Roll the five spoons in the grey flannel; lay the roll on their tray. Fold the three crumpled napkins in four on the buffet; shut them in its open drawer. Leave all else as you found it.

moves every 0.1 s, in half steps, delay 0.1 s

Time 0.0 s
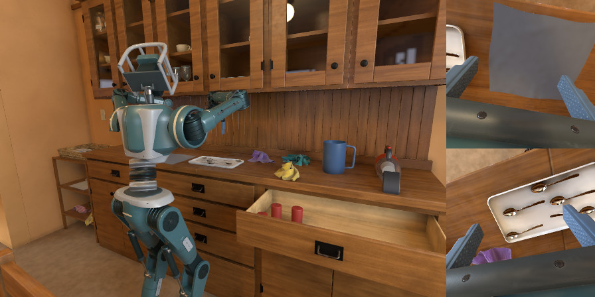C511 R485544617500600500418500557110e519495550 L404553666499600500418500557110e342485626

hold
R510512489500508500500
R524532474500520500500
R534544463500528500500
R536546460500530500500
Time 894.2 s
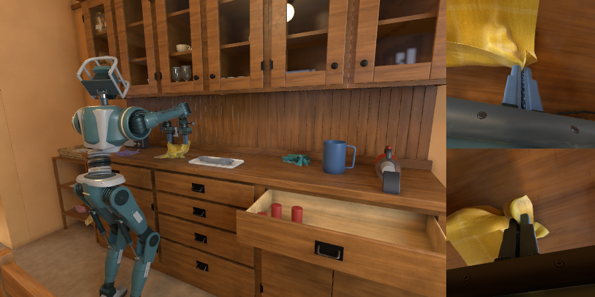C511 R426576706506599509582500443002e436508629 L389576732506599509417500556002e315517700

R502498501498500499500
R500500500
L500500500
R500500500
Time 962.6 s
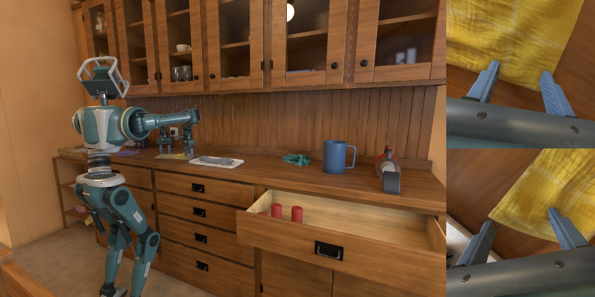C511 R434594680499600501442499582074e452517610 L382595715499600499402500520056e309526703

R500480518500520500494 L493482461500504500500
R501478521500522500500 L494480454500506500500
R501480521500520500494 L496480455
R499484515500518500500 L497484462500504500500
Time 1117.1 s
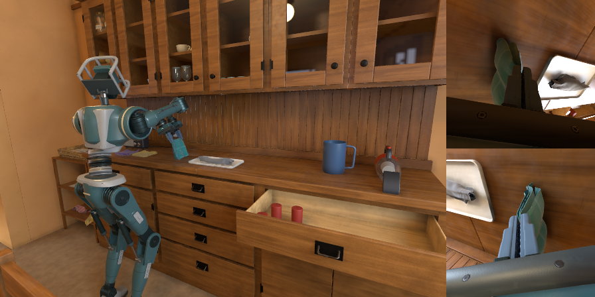C511 R405566677545589491416545531003e431500629 L416566705543589485583454469002e320525698

R453518517 L453518519
R453518517502500501500 L453518519
R453520517 L453520517
R453522517501500503500 L453522517501500503500
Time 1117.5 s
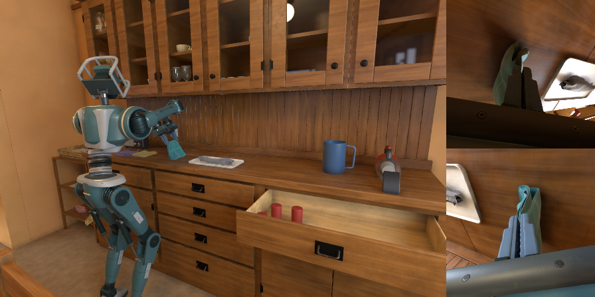C511 R395570681545589491416545531003e423503635 L406570709543589484583454469002e309528701

R453524517502500505500 L455526518502500505500
R453526517504500506500 L456528516503502508500
R456530516504500506500 L456530516503502508500e470502505
R456530516503500508500 L455530518503500508500
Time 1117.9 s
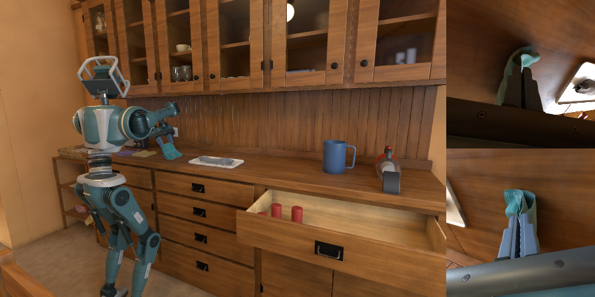C511 R385575684542590492415542532003e416507640 L396575713540591485585458468002e302530703

R458532517504500511500 L458530517504500511500
R459534515504500513500 L459534515504500513500
R459536515506500514500 L461536516504500513500
R459536515507498517500 L461540516505500516500
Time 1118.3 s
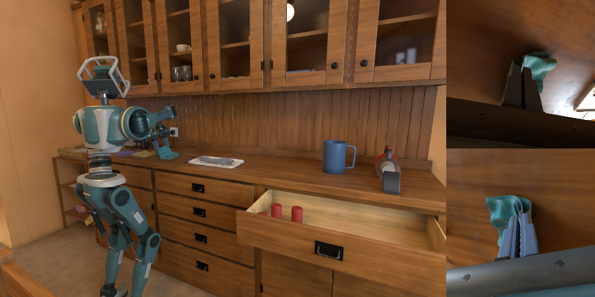C511 R376582688535594494412535533003e411513643 L387582716532594488588465466002e296531704

R461536516507498517500e496538504 L459538515507500517500
R462536514506500519500e496538504 L460536513507500517500
R464532513505500516500 L464532513507500517500
R470526512505500512500 L471526512506500514500
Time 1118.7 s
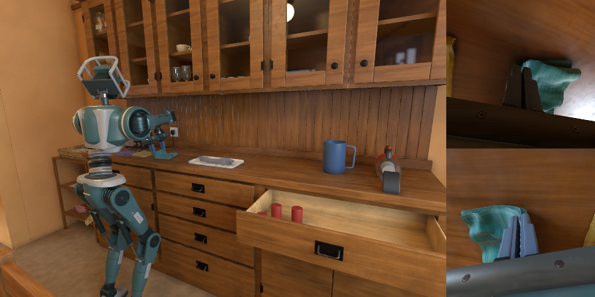C511 R367590691523597499408522534003e410520644 L378590720521597492591478465002e294532704

R479518507504500509500 L480518508504500509500
R487510504504500506500 L487510504502498505500
hold
L497502501
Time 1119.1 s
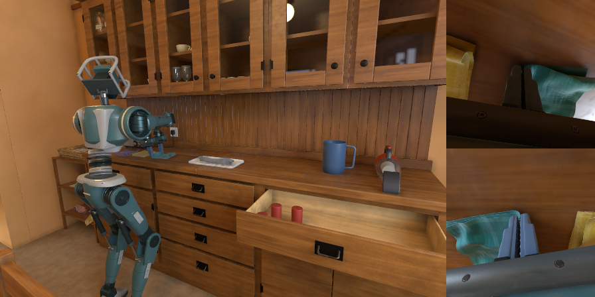C511 R362594693516599502407514534003e408523644 L373594722514599495593486465002e294532704

hold
hold
R500502500500500500510 L502498501500500500510
R500502500500500500507 L500498500500500500508
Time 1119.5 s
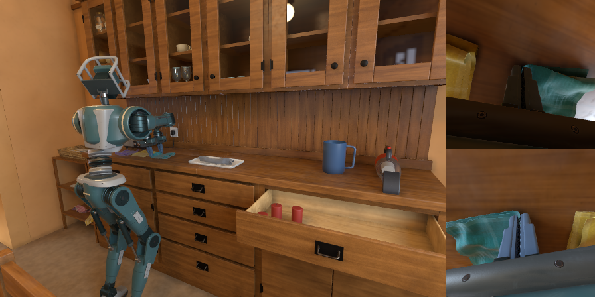C511 R362594693516599502407514534003e408523644 L373595722513599495593486465002e294533704

hold
L500500500
R500500500500500500508 L500500500500502500509
R497498501
